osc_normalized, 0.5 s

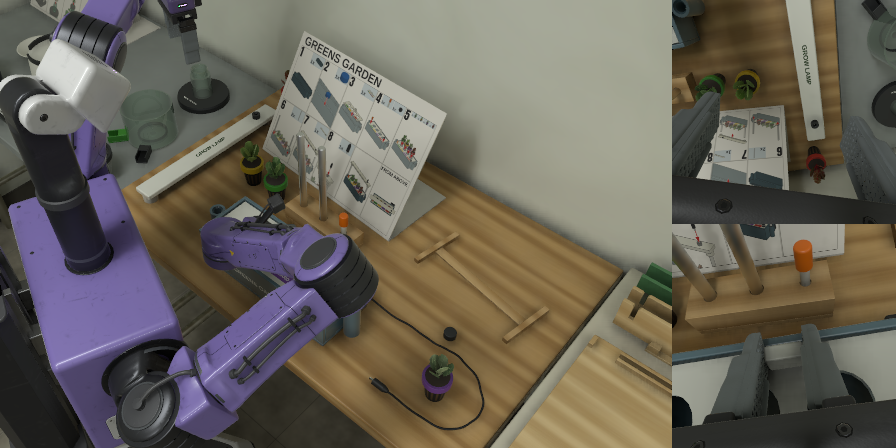R 420 119 100, 76 29 -58, 36 -93 0, 28. L 351 470 359, 0 0 -100, 0 100 0, 94. Base. Camera 67 -749 1133, 31 61 -73, 89 -46 0

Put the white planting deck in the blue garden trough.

[-0.092, -0.036, 0.100, 0.001, 0.007, -0.001, 0.18, 0.000, 0.000, 0.000, 0.000, 0.000, 0.000, -1.00, 0.000, 0.000, 0.000]
